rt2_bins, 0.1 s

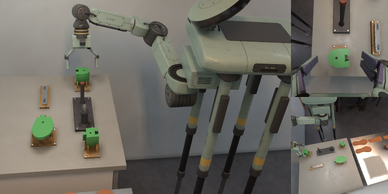R 639 -224 100, -4 34 -94, 100 10 0, 114. Base. Camera 584 1336 1072, -13 -80 -58, -99 9 9

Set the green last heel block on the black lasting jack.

0 128 128 123 128 128 128 92 128 128 128
